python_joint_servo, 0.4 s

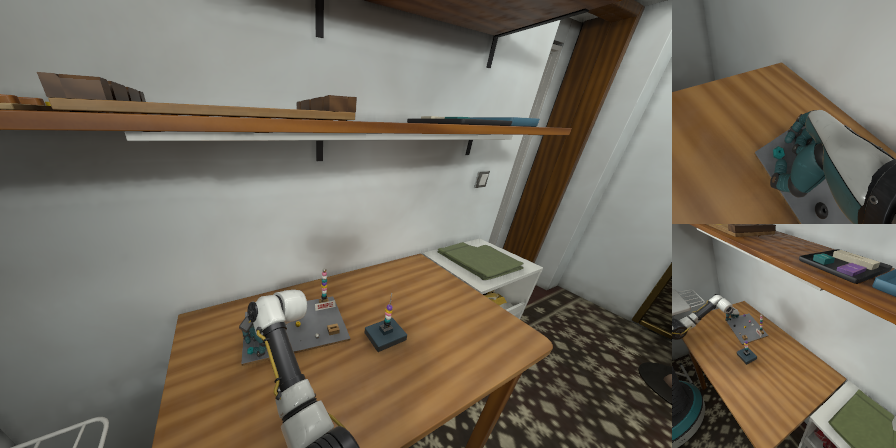R joints 41 -9 74 14 -79 -9, 633 -72 21, -8 25 -96, 95 32 0, 15, tips 17 26 106, 17 68 108, 7 44 74, -10 40 66, -22 39 59. Torso joints 313. Base. Camera 106 -47 628, 80 -44 -40, -47 -88 3
arm.servo_j([0.721, -0.162, 1.291, 0.245, -1.375, -0.151])
arm.gripper.move(0.015)
arm.move_thumb(0.017, 0.026, 0.106)
arm.move_index(0.017, 0.068, 0.108)
arm.move_middle(0.007, 0.044, 0.074)
arm.move_ring(-0.010, 0.040, 0.066)
arm.move_little(-0.022, 0.039, 0.059)
torso.move(0.313)
base.move(0.000, 0.000, 0.000)

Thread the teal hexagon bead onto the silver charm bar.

arm.servo_j([0.707, -0.167, 1.264, 0.243, -1.333, -0.163])
arm.gripper.move(0.016)
arm.move_thumb(0.017, 0.025, 0.106)
arm.move_index(0.017, 0.069, 0.108)
base.move(0.000, 0.000, -0.001)
